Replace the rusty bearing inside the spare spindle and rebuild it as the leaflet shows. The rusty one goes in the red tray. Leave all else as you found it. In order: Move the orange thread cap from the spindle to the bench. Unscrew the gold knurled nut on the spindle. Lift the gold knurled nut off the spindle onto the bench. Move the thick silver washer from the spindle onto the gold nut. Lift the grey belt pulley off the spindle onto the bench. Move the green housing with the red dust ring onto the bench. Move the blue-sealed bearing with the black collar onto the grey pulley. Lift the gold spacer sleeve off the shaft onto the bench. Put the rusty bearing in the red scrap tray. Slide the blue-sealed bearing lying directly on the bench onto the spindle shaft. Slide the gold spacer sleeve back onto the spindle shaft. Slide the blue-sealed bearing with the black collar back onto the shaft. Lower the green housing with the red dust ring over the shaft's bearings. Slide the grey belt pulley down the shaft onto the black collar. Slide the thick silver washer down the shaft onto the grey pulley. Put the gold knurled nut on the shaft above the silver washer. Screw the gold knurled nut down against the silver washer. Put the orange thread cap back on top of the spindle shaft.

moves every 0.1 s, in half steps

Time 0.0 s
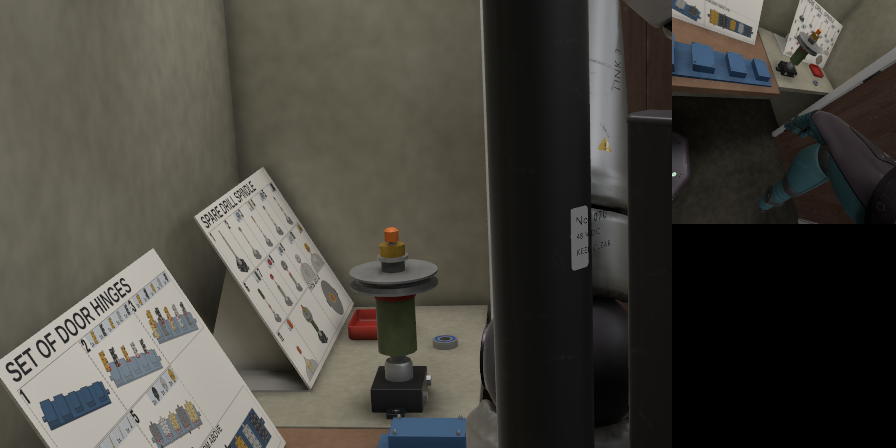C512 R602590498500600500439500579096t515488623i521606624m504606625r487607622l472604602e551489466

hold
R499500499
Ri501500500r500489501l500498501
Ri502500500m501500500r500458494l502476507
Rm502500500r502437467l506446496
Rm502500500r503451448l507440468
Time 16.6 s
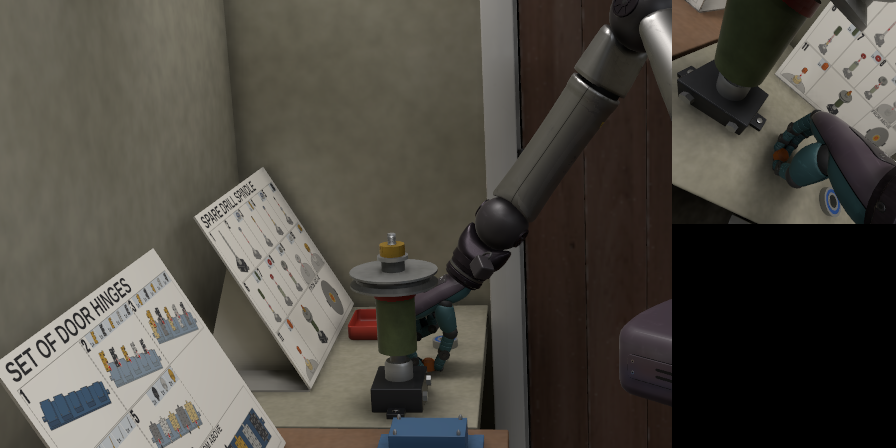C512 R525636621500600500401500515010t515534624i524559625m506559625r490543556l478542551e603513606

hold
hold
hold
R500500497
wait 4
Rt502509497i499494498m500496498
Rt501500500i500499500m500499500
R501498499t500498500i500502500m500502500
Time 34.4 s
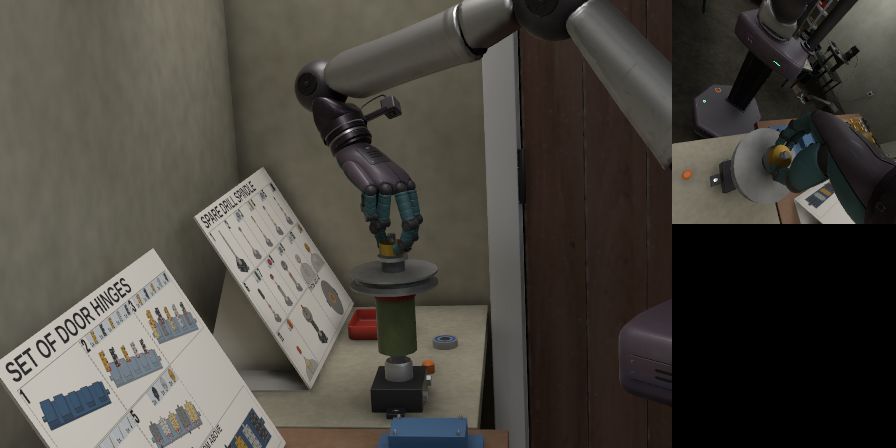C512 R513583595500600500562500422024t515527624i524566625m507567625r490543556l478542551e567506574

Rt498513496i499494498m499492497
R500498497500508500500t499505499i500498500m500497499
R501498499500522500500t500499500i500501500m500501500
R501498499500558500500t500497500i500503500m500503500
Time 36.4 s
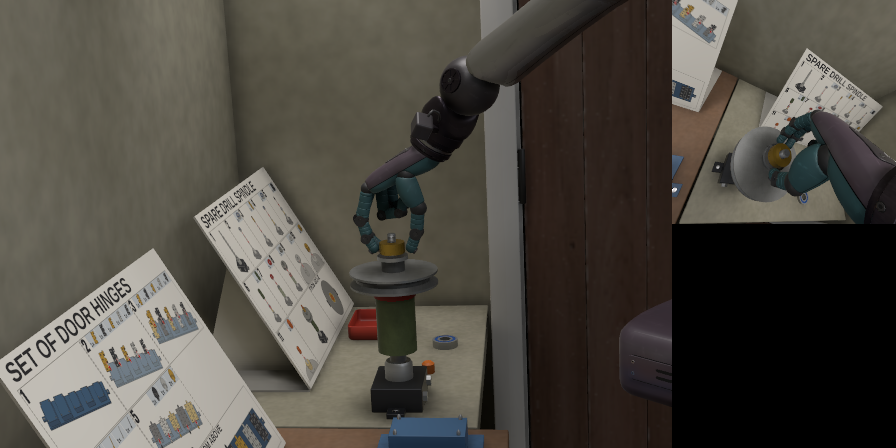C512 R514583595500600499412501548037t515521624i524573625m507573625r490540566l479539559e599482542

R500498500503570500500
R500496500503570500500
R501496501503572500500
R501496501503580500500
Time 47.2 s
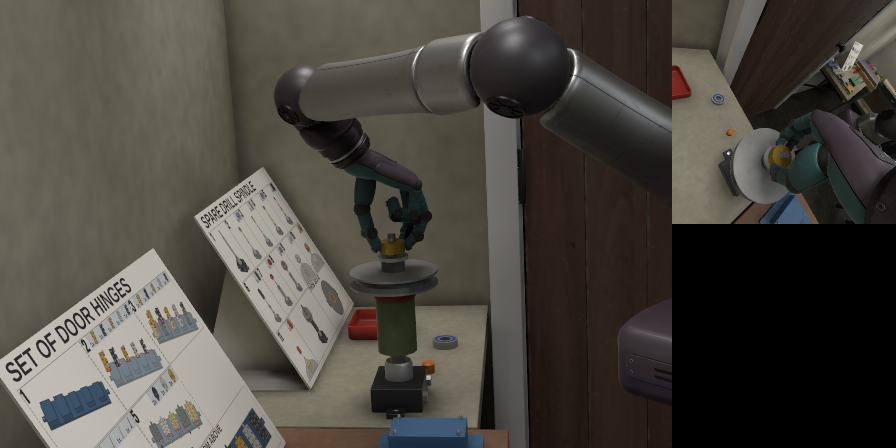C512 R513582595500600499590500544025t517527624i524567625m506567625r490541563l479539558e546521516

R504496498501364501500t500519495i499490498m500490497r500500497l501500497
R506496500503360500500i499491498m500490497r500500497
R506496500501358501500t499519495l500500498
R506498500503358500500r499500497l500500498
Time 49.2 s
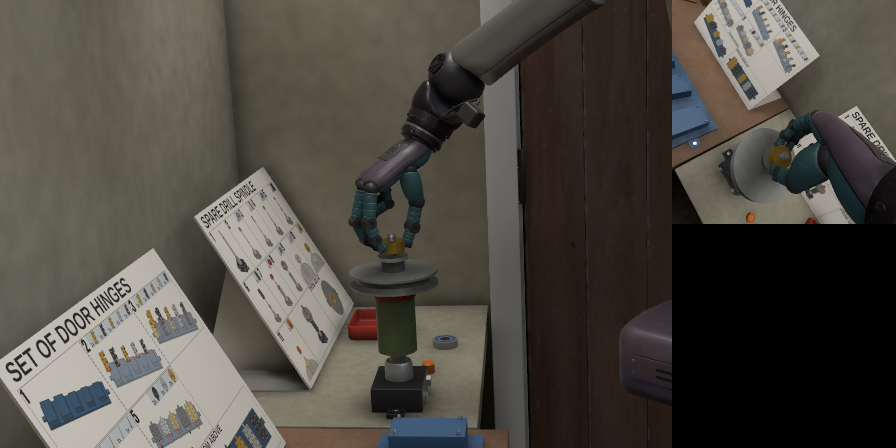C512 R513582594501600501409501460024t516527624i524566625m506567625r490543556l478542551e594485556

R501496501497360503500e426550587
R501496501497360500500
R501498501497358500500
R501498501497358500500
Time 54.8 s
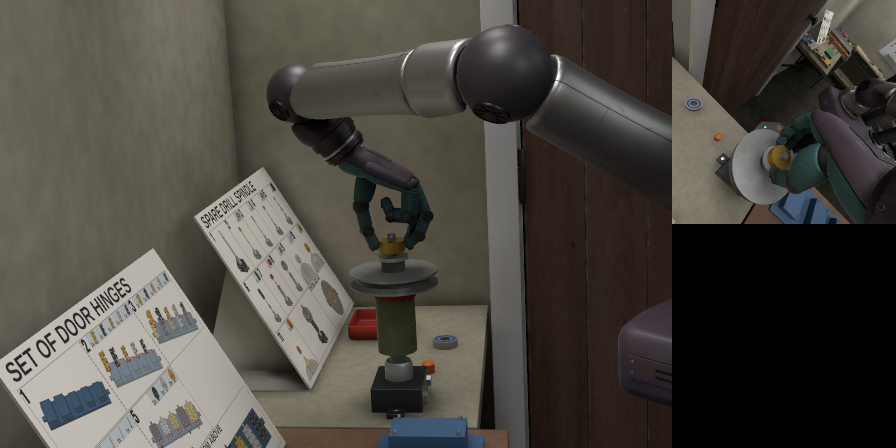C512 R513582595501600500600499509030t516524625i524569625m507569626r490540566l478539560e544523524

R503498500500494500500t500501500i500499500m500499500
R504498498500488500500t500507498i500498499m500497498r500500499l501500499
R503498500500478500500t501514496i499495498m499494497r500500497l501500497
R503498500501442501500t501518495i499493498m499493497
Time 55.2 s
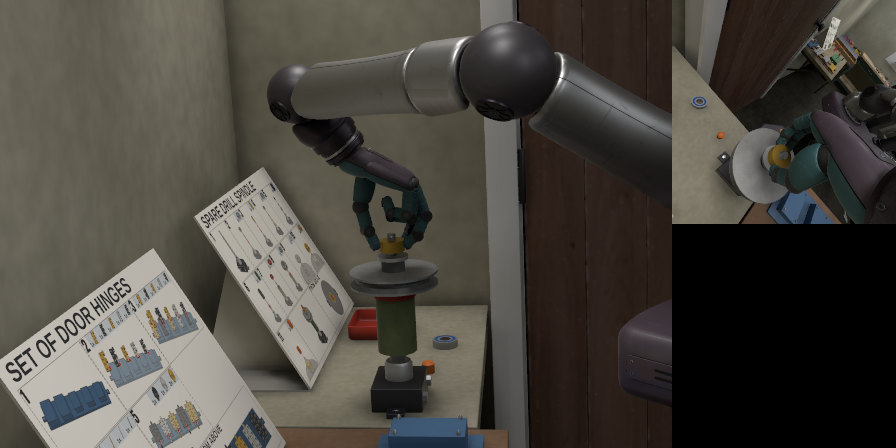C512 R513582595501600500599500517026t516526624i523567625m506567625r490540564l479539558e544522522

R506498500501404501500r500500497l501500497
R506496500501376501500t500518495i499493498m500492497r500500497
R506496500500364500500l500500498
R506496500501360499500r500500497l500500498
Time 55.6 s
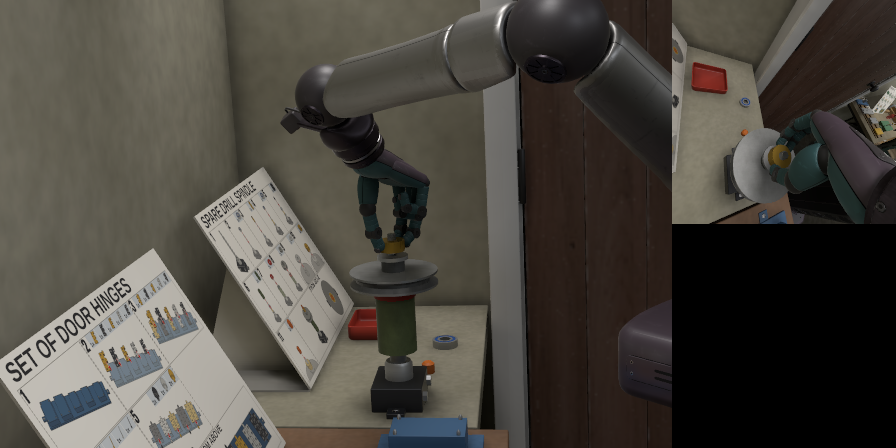C512 R513582595500600499566501575026t516526624i523567624m506567624r490540561l479540555e555512511

R506496500501360499500l500500498
R506496500501358499500m500493498r500501497l500501498
R504496501500358500500
R504498501501358501500
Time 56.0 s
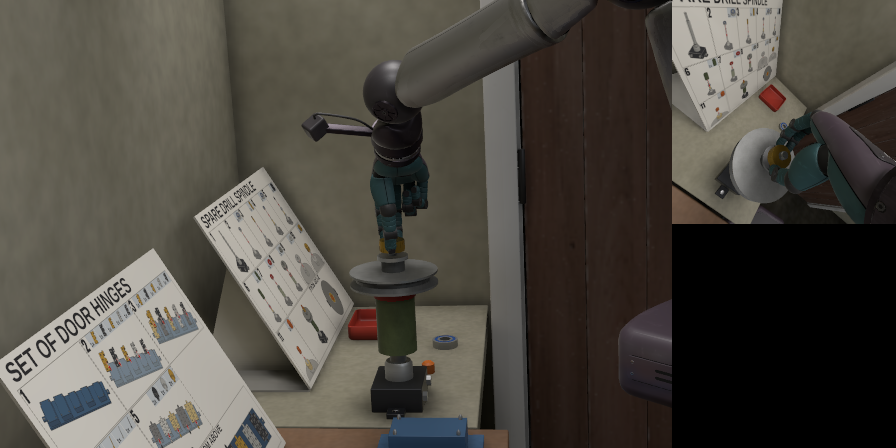C512 R513582595501600499492501600025t517526624i523567624m506566624r490541558l479540553e575496511

R504498501500364503500t499519495r500501498l500501498
R504498501500382503500
R504496501500404503500
R503496500502420504500t498519495r499502499
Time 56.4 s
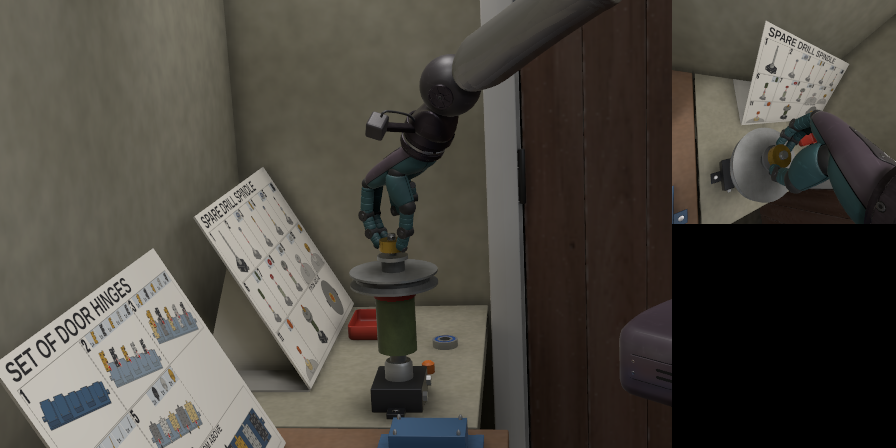C512 R513582594501600499433501574025t517526624i523567624m506567625r490542556l478541551e593484530

R503496500500426503500
R504496501500428503500
R503496503501428501500
R503496503500428503500
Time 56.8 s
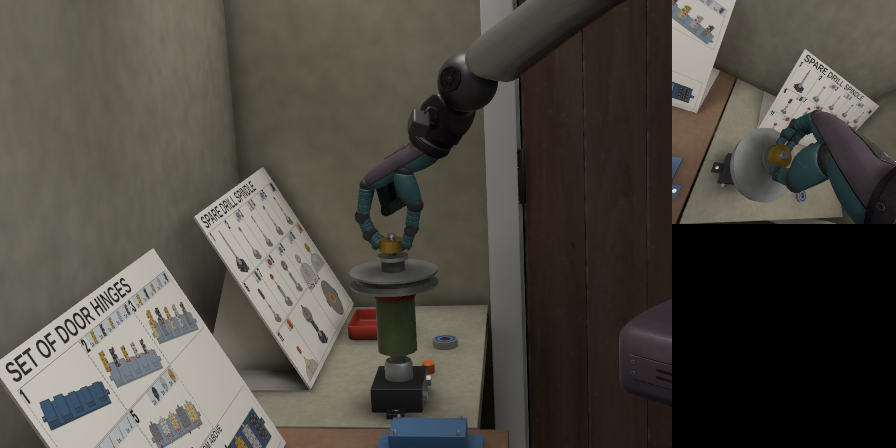C512 R513582594501600500409501541025t516527624i523567624m506567625r490543556l478541551e600482542

R503496503499424501500
R501496501497410503500
R500494503497396503500
R500494503497380503500e451524572
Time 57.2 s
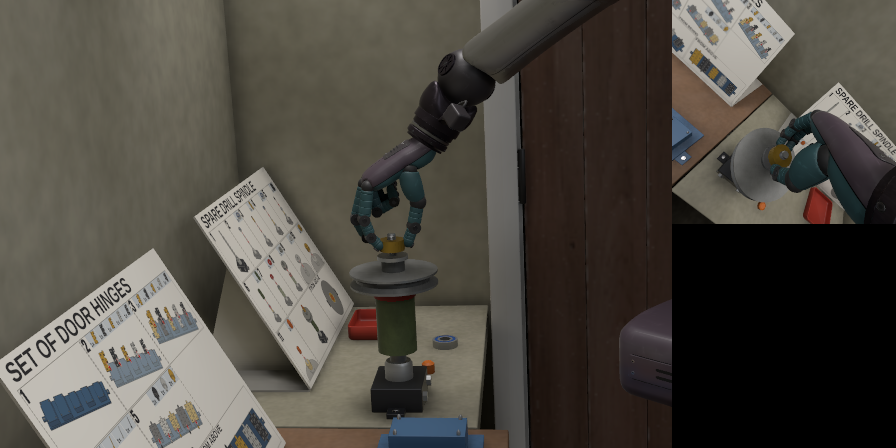C512 R514581594501600501400501490025t515527624i523567624m506568625r490543556l478541551e599483551

R500494503497368503500
R499494501497362503500
R499494501497360503500
R500494500496360502500
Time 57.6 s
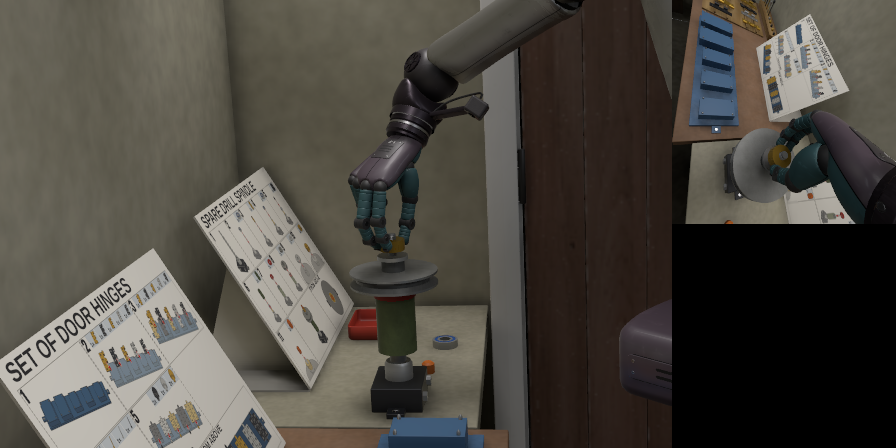C512 R513581595500600501436501423025t516526624i523567624m506567625r490543556l478541551e589489564

R500494500497358500500
R500494500497358500500e419566558
R500494500497358500500
R500492500499360499500
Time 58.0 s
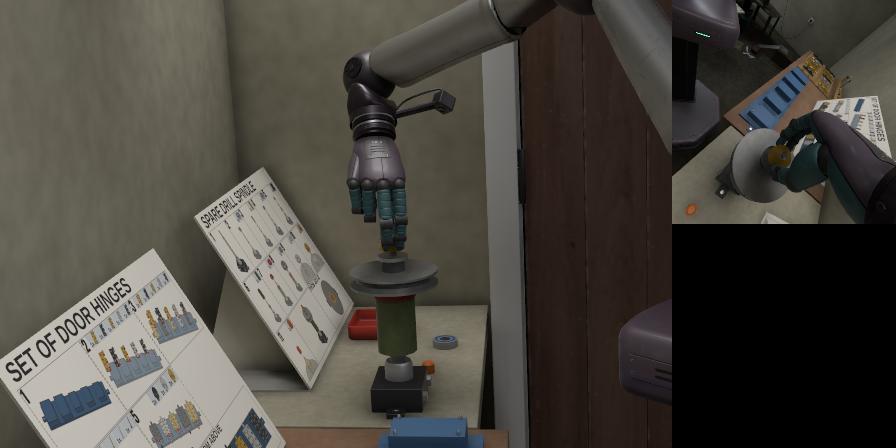C512 R513581595499600501511501401025t515527624i523567624m506567625r490543556l478541551e577499574

R501494499497362497500
R501494499497396497500
R501496499497440497500
R501496499499476499500
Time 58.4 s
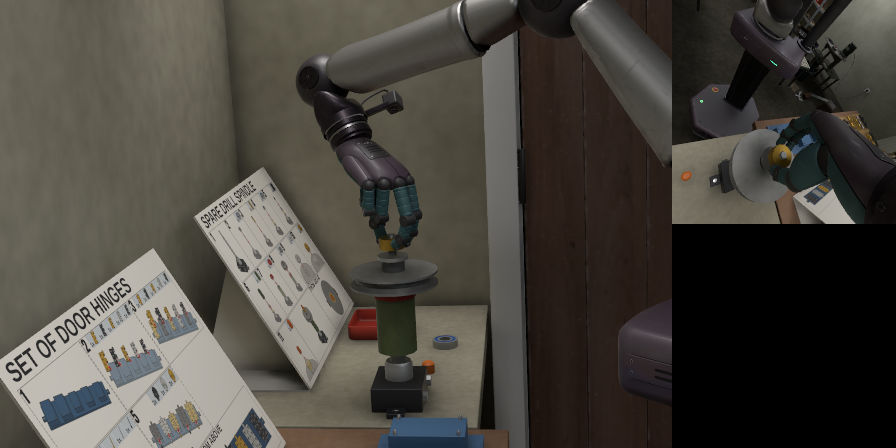C512 R513581595500600500561500421025t515527624i523567624m506568625r490543556l478541551e569505576

hold
hold
hold
R503476497500514500500t500519493i499493498m500491496
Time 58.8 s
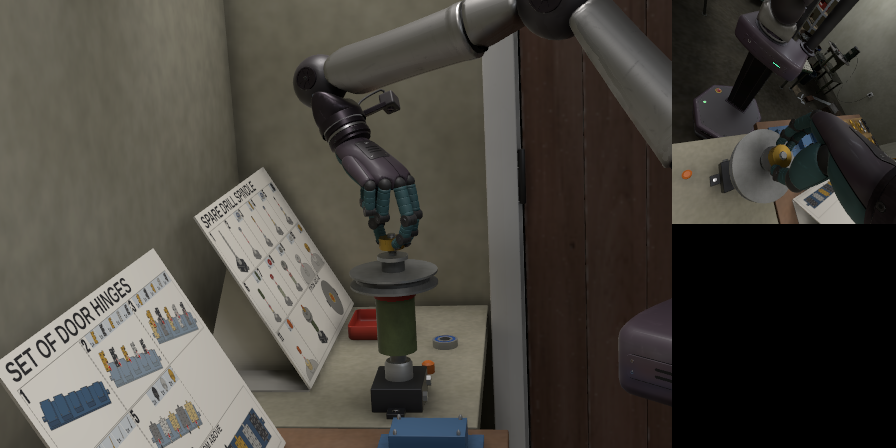C512 R513581595500600500563500422025t515527624i523567624m506568625r490543556l478541551e568505576

R501452499500530500500t500520493i499492498m500490496
R504414501500556500500t500523492i499489498m500488496
R509392508500580500500e546462489
R520392525500602500500t501519494i499491498m500489496e562454487
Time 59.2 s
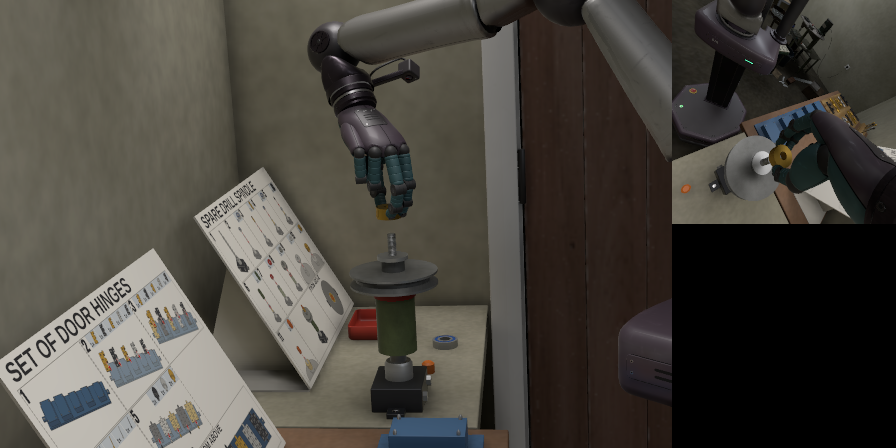C512 R513568595500600500534500406024t512527624i524566625m506568625r490543556l478541551e573502575

R532416545500614500500t503521493i499490497m500487495e572452486
R542470566499614501500t504523493m499486495e571458493
R551522579499606501500e561468497
R554570582499600501500
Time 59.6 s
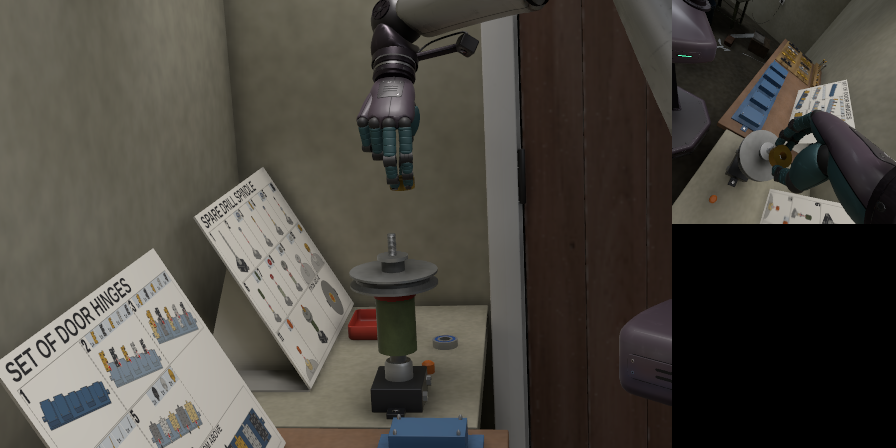C512 R520564606500600500472500404024t513527624i524566625m506568625r490543556l478541551e584494573

R551598579500596500500t504522493m500487495
R548614571501596501500
R544622564501594501500t504520494i498492498m500488496
R539626557501594501500
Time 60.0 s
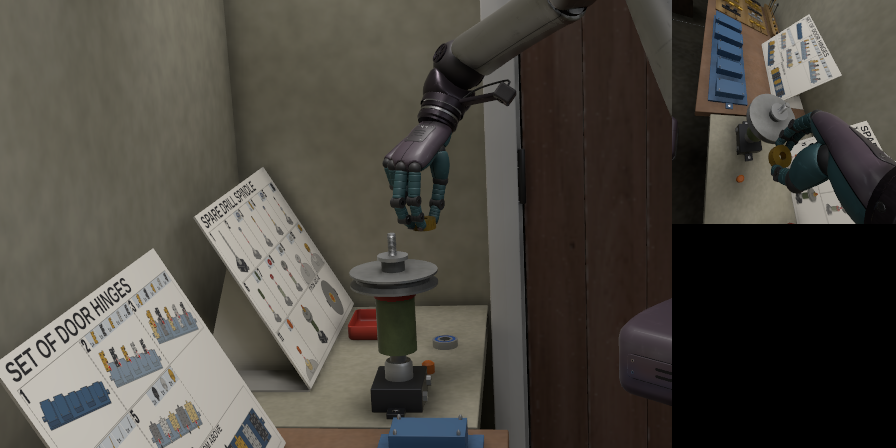C512 R527582618500600499426499433025t514527624i524566625m506567625r490543556l478541551e589492574

R537630554501592501500
R535632550503590500500t503520494m500489496e495512520
R534634546503586500500t502519494e488520527
R529636542501580499500t502519495
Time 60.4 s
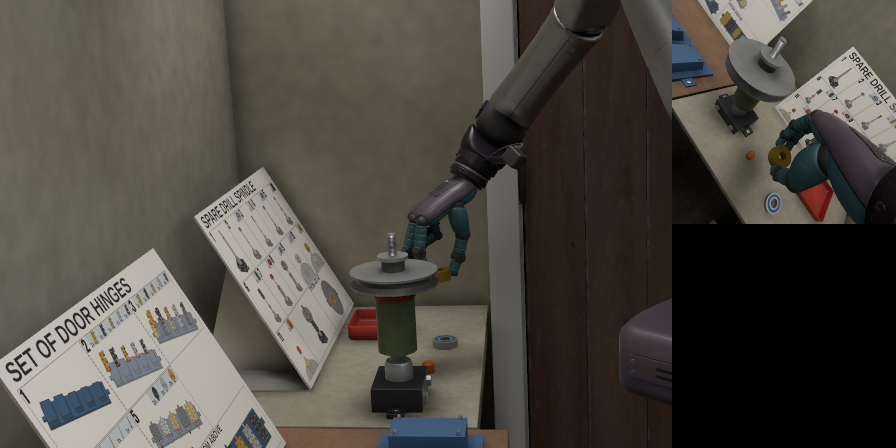C512 R532604627500600499402499478025t515527624i523566625m507567625r490543556l478541551e589494577

R526638536501572499500
R522638529501558499500
R519634521503544500500
R513614512503528500500t502518495i499492498m499490497e492556570
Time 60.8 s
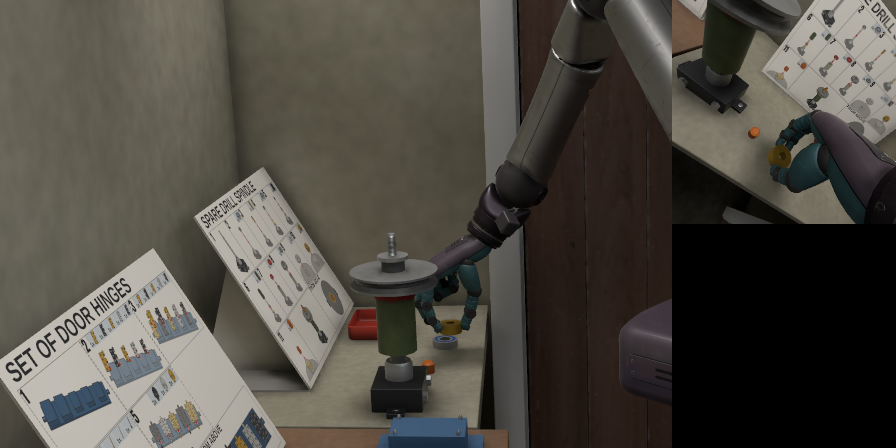C512 R536627632500600499401500512025t515527624i524566625m507567625r490543556l478541551e587501587

R507588504t502517495i499493498m499491497e491548555
R503552500
R501524499t502516496
hold
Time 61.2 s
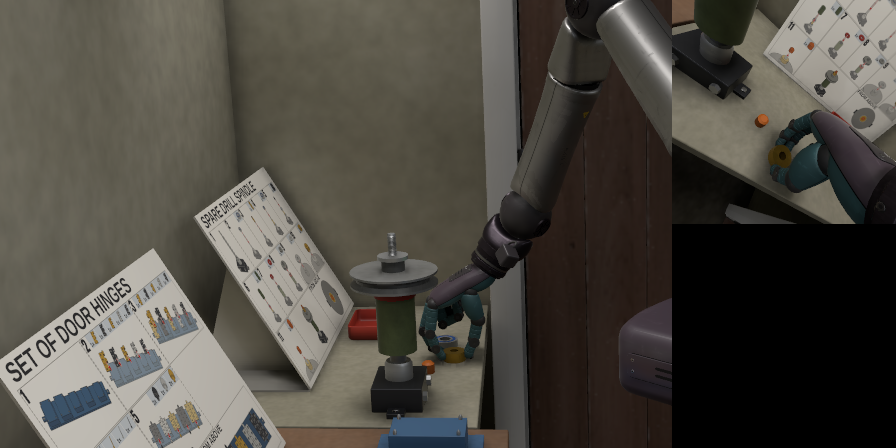C512 R536636632500600500401500515025t515527624i524566625m506567625r490543556l478541551e586507594

hold
Rt502517495
hold
Rt501509498i499496499m500495498
Rt499500500i500500501m500500501
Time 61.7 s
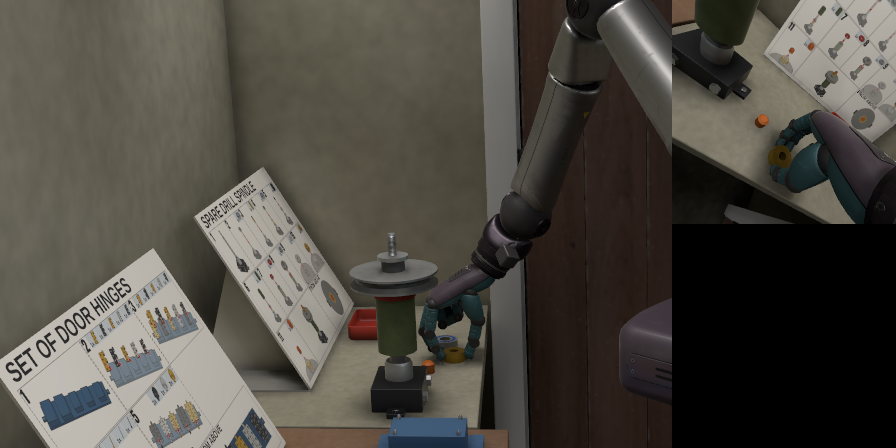C512 R536636632500600500401500515026t515526624i523566625m506567625r490543556l478541551e587507594

Rt500498500i500502500m500502500
Rt500496500i500504500m500504500
R501488499t500491499i500511499m500511499r500499502l500499501
R500468497t500488500i500512500m500512500r501496503l501498505
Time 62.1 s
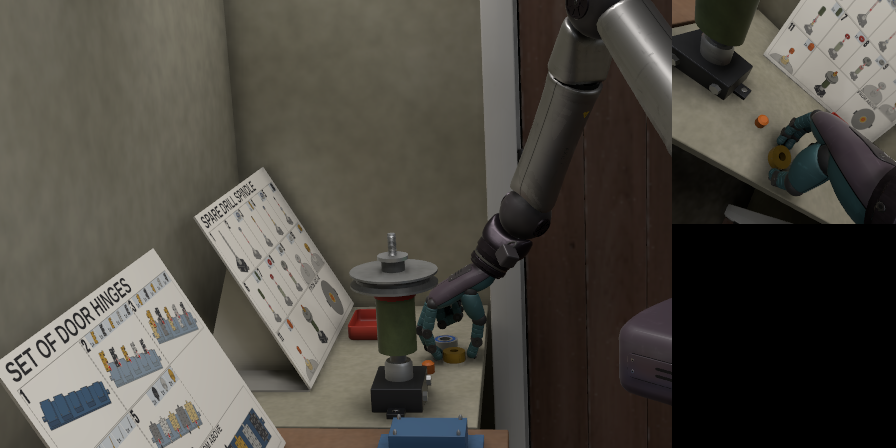C512 R536635632500600500401500515041t515518624i524574625m506575625r490542557l478541551e586507594

R498436493t500492500m500508500r500499505l500499504
R495404487500498500500t500497500r500499504l500499503
R491380480r500501505l501499504
R485366472500496500500l501499504
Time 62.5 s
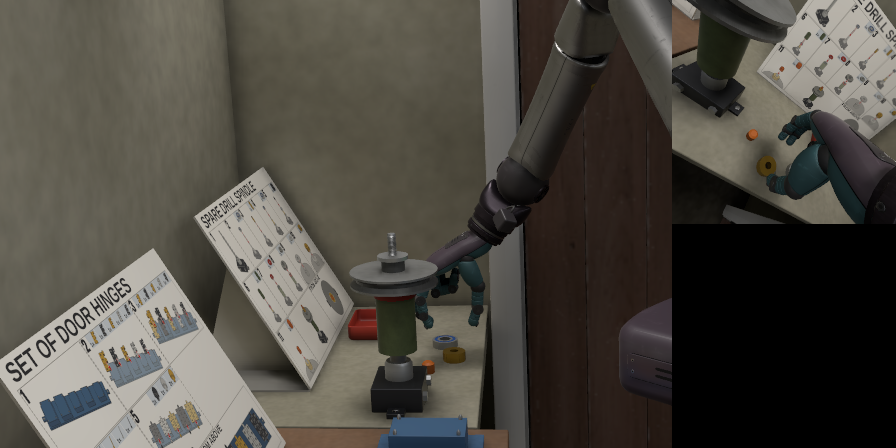C512 R535620630500600500401500514052t515513624i524580625m506580625r490541563l479539557e588499585

R479362464500494500500r500501503
R476362455500492500500r500500502
R473366450499490499500l500500501
R470368444499490499500r500499501
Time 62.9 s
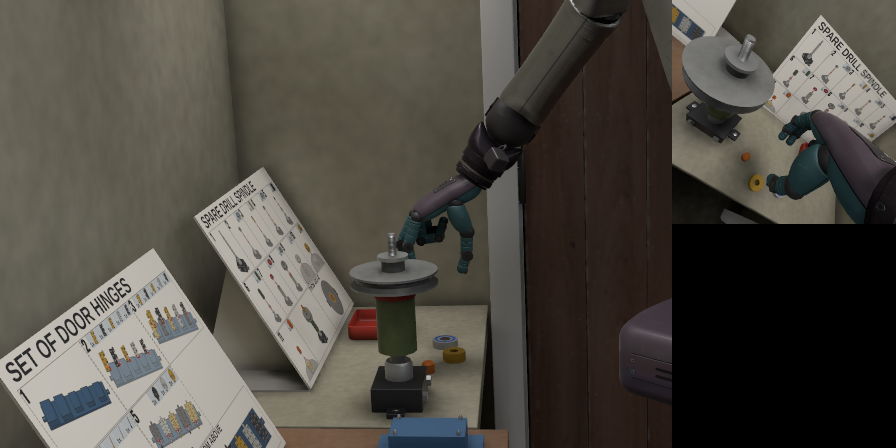C512 R530597623500600501400500510052t515513624i524580625m506580625r490541565l479539559e593489569

R466370440499490499500
R465372436500490500500
R459380427499490501500
R453392416499490501500
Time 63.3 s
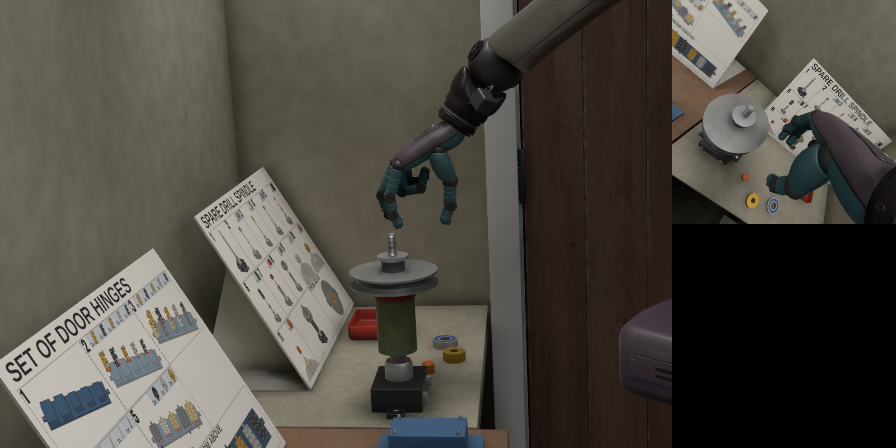C512 R524576612500600500400500504052t515513624i524580625m506580625r490540566l478539560e599483555

R449420412500490500500
R448460409500490500500
R454514420
R468566441e472508503
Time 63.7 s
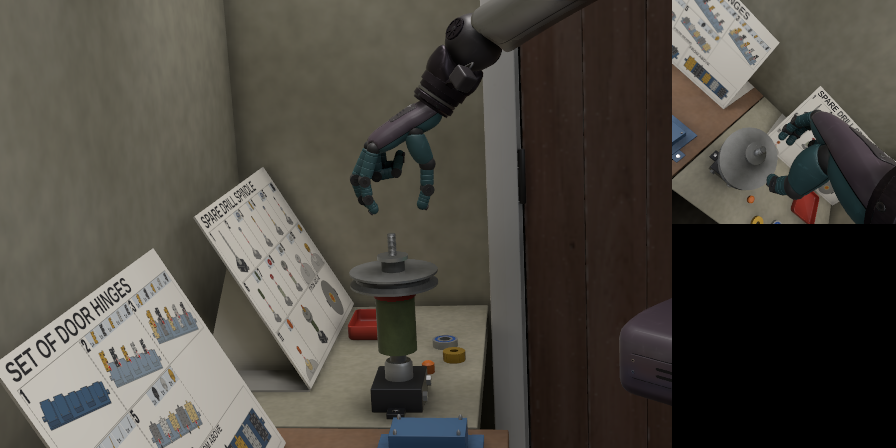C512 R515571598500600500400500499052t515513624i524580625m506580625r490540566l478539560e603482549

R482594464500496500500
R493592482500498500500
R498566493
R503536500
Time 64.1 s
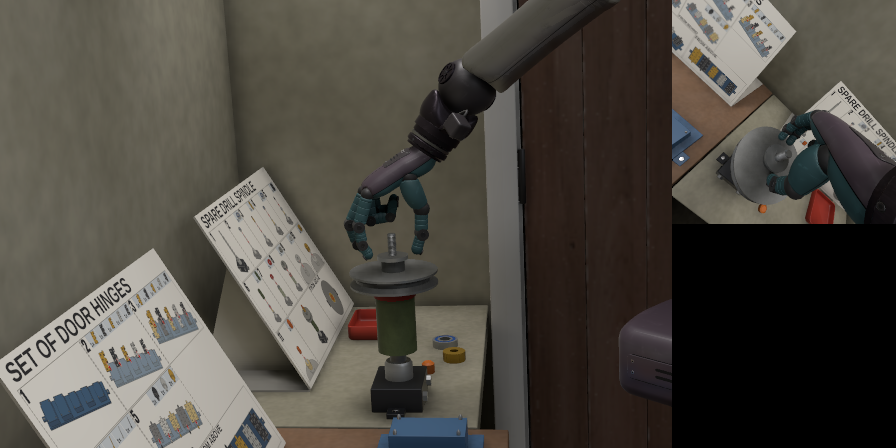C512 R513585595500600500400500498052t515513624i524580625m506580625r490540566l478539560e597483552

R504514498
hold
hold
hold
Rt500506500i500494500m500494500
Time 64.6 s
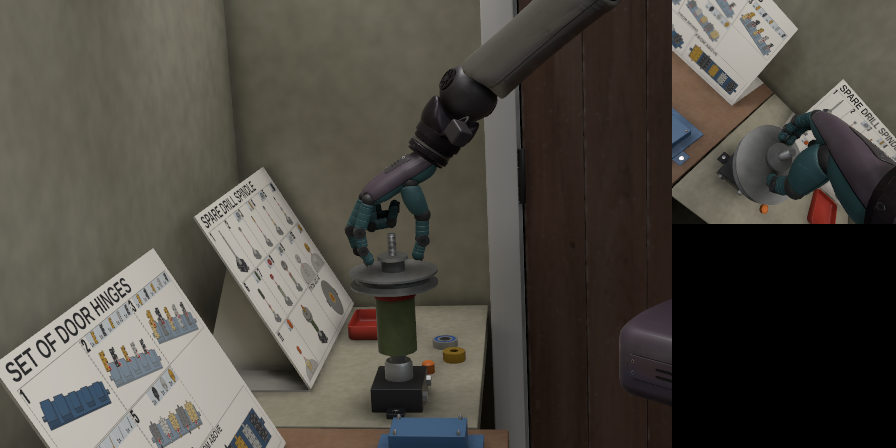C512 R513586595500600500400500498052t515513624i524580625m506580625r490540566l478539560e596484552

Rt500512500i500488500m500488500
R503498500500498500500t500512500i500489500m500488500
Rt500503500i500499500m500499500
Rt501506498i500500499m500499498r500500498l501501498
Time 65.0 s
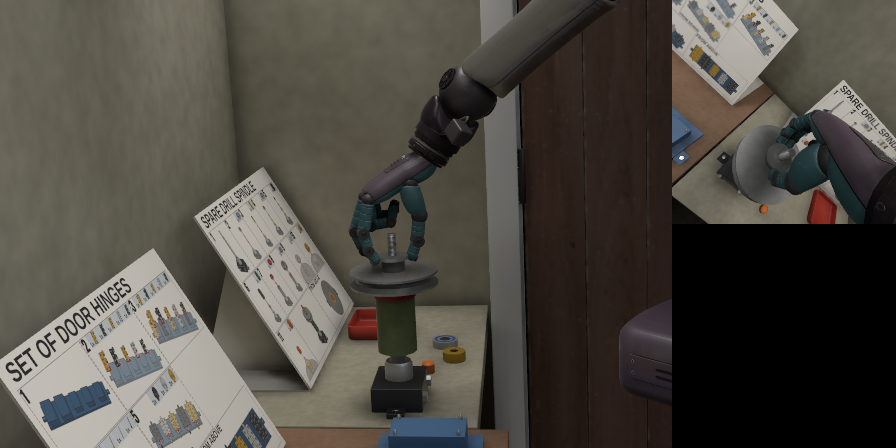C512 R513586595500600500400500497036t515521625i524572625m506572626r490540566l478539560e596484553

Rt501510498i499497499m500497498r500500497
Rr500500497l501500497
R503494500t500510499i499494500m500494499r500500497l501500497
R503476500t500510498i500494499r500500497
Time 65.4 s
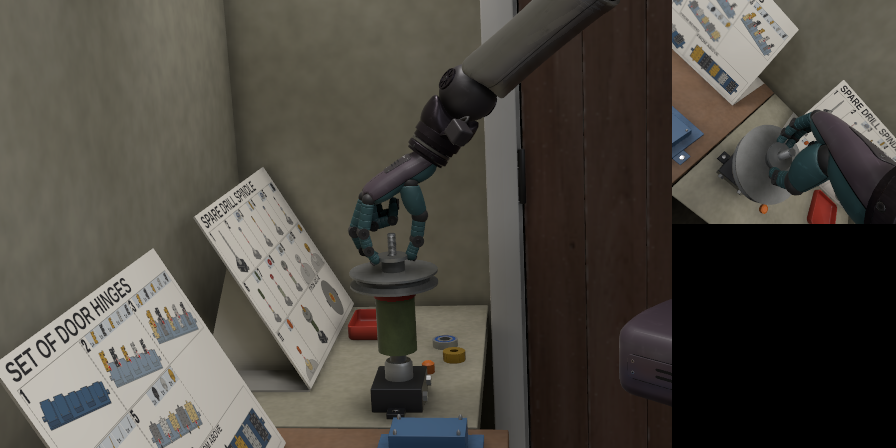C512 R513586595500600500400500497034t515522624i523572626m506572625r490540562l479539556e596484553

R503452500500502500500t500511498i500493499m500494499r500500497l500500498
R504416501r500500497l500500498
R506388506
R515382519500502500500t501511498i499494499r500501497l500501498
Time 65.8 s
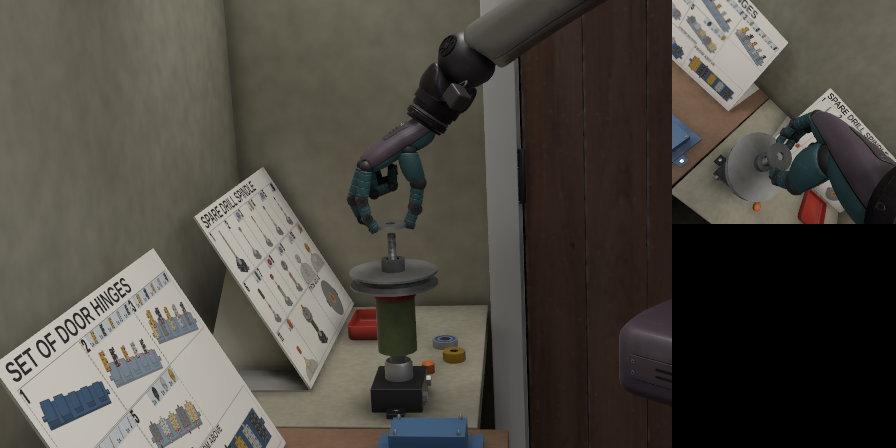C512 R513573595500600500400500498034t515522624i524571625m506571625r490540559l479539553e601482549

R525398535500504500500
R539452557500506500500
R548508574500506500500r499501499l500501499
R553564584500508500500
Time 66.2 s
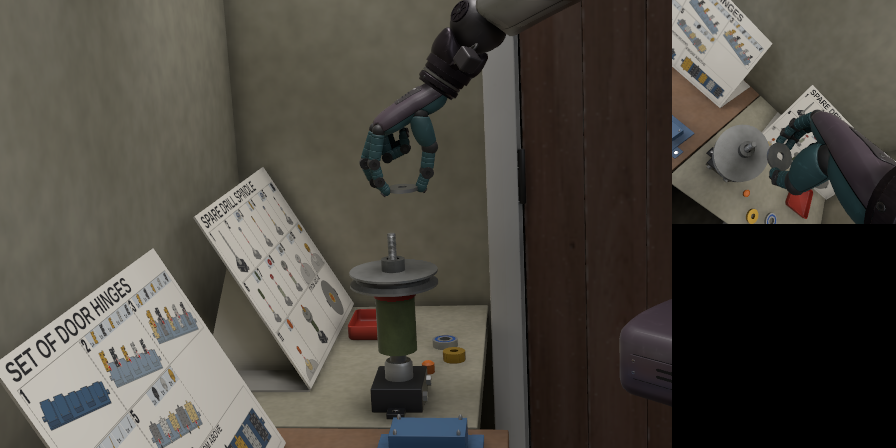C512 R519566605500600500400500501034t515522624i524571626m506571625r490541557l478541552e604481548

R550596581499508501500
R547614573500510500500r500502499l500501499
R544624567500510500500
R541630558500508500500
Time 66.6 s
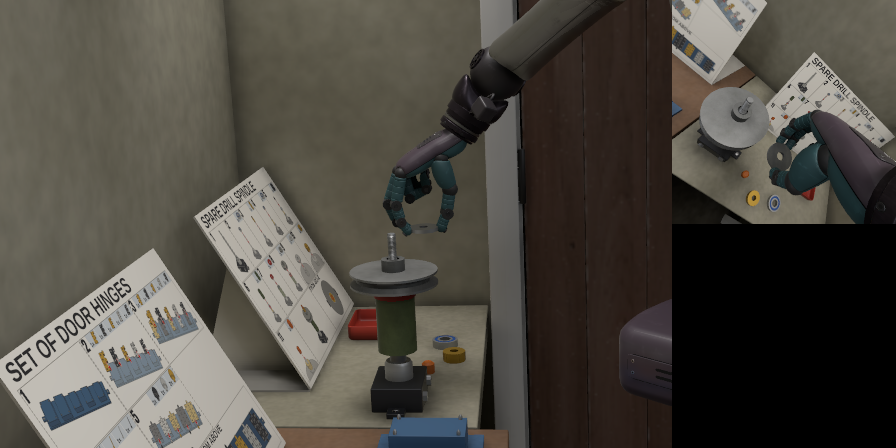C512 R526585617500600500400500506034t515522624i524571626m506571625r490543556l478542551e598484557

R538632556500508500500e454536580
R537634552500508500500e457542586
R534634549501510501500e461550590
R532634547501510501500
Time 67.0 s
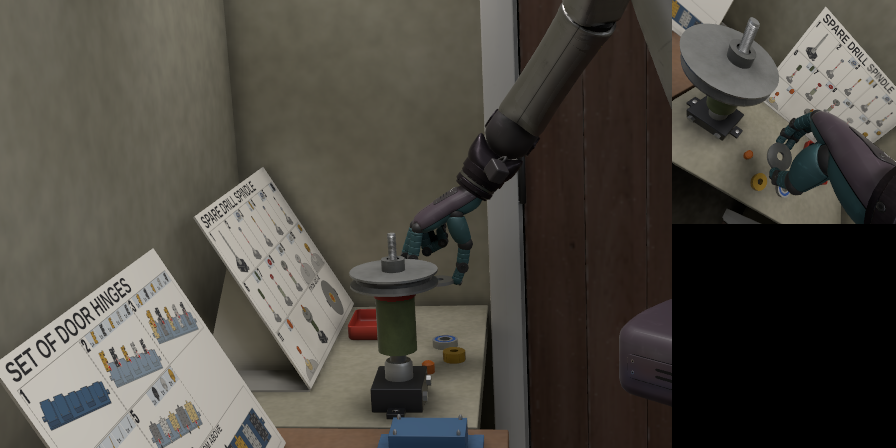C512 R532607626500600500401500511034t515522624i524571626m506571625r490543556l478542551e590491571

R531628543501508501500
R526606536500508500500
R520580528
R513548515
